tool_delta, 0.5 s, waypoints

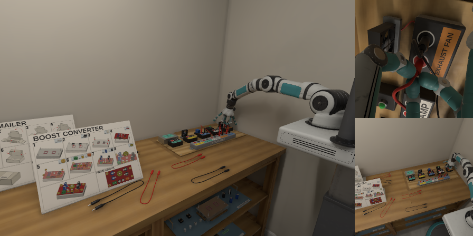R 430 498 1589, -12 98 17, -14 15 -98, 5, tips 0 -10 133, 100 -33 140, 8 11 132, -6 6 130, -89 -29 145. Base. Camera 570, 1 28 96, 100 -4 0

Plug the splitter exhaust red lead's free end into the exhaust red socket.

R501508513498500500495t500515488i501500500m491487490r508492493l500500500 B500500500
